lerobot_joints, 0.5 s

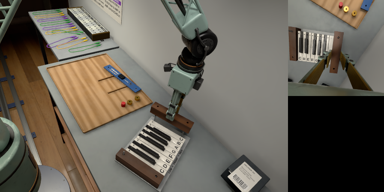R joints 28 30 108 0 42 47, 664 -333 135, 0 0 -100, 96 27 0, 37. Torso joints 25. Base. Camera 142 -604 732, 55 48 -69, 74 -66 13
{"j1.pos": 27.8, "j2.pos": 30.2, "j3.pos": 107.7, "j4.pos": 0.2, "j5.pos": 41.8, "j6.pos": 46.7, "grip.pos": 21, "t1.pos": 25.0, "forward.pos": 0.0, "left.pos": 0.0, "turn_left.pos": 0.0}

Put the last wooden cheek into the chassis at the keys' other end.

{"j1.pos": 27.8, "j2.pos": 31.1, "j3.pos": 107.7, "j4.pos": 0.2, "j5.pos": 41.4, "j6.pos": 47.1, "grip.pos": 16, "t1.pos": 25.0, "forward.pos": 0.0, "left.pos": 0.1, "turn_left.pos": 0.0}
